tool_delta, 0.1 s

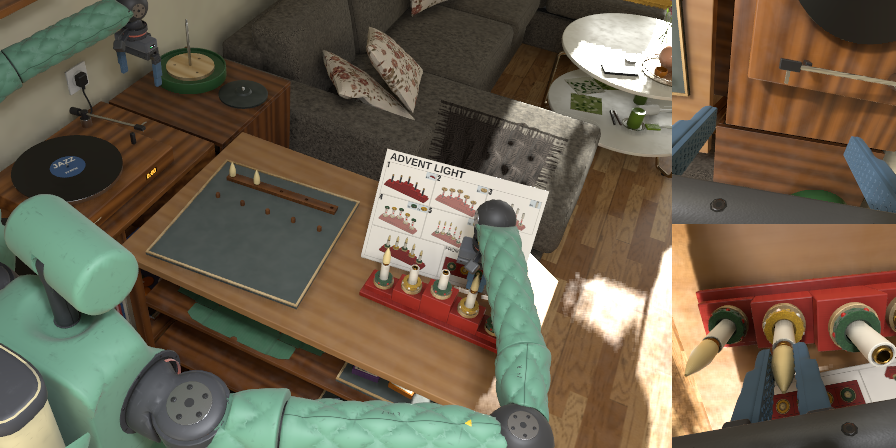R 402 1207 1096, 0 100 0, -94 0 34, 18. L -481 1070 1708, 0 100 0, -87 0 49, 110. Camera 1361, 4 69 73, 100 -6 0

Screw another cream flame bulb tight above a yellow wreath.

R500500500500500522491 L500500500
